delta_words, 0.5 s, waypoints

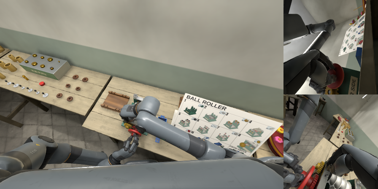R -71 611 246, 0 100 1, -94 -1 35, 0, tips 17 42 123, 24 53 124, 6 49 123, -13 42 61. L -44 668 167, 36 0 93, -63 74 24, 17, tips 17 -28 123, 25 -61 124, 6 -64 124, -14 -42 56. Base. Head -3 56. Camera 1556, 0 83 56, 100 0 0

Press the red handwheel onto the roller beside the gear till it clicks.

R right 2 down 11 near 1 tipnear 1 tipright 1t500504499i500498499m500501500r500500500 L right 4 up 1 away 13 tipaway 0 close 15t502478493i499509497m500513494r500500500 B500500500 E500500
